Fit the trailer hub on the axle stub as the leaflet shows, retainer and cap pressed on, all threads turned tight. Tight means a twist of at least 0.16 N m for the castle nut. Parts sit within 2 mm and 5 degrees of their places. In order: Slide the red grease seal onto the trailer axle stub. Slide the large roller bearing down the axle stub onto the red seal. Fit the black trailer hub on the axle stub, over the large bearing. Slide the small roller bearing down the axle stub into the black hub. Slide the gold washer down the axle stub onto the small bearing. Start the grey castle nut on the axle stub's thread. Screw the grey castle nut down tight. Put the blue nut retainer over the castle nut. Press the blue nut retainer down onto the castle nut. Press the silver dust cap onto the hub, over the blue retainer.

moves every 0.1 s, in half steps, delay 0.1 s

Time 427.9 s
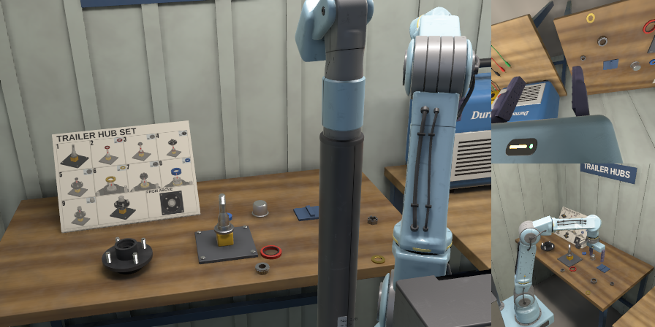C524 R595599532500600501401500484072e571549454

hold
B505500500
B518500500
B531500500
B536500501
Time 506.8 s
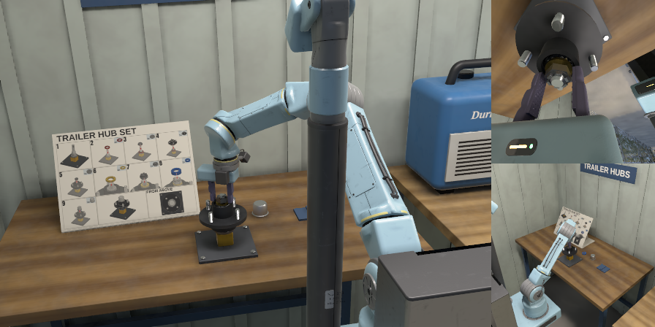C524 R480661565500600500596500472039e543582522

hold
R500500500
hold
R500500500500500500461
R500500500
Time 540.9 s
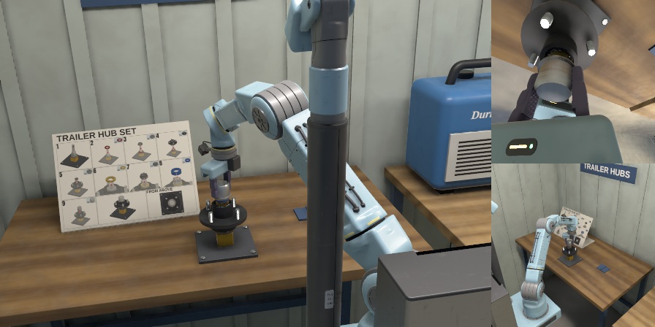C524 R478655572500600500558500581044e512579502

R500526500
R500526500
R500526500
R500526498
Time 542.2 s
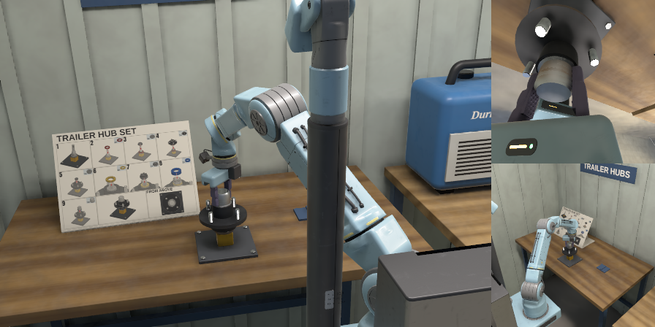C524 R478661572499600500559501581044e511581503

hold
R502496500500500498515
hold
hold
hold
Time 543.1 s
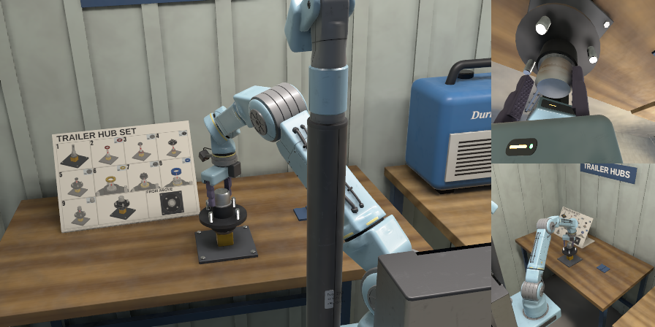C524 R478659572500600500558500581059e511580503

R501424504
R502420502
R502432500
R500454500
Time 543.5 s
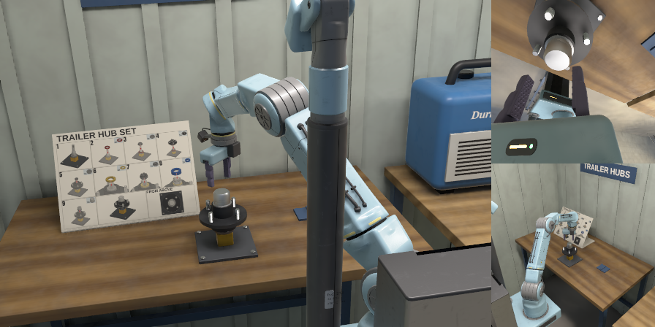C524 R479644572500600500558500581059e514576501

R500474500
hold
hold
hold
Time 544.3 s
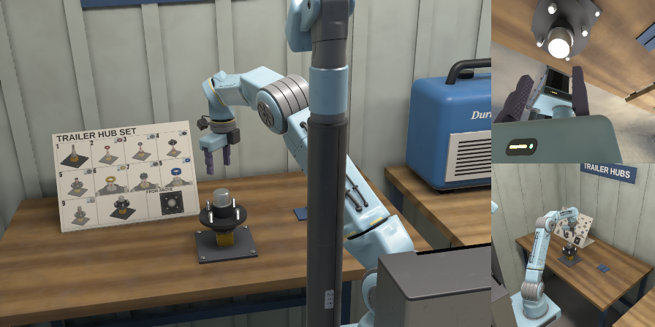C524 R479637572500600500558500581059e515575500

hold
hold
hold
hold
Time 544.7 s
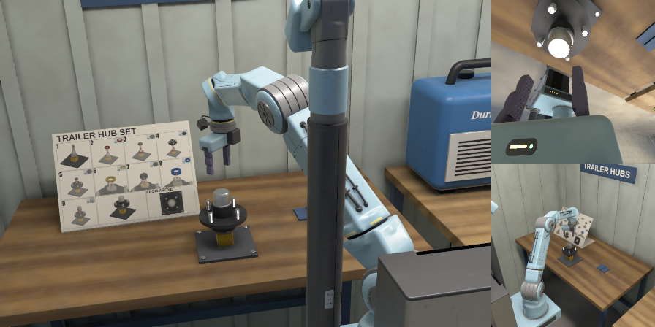C524 R479637572500600500558500581059e515575500

done
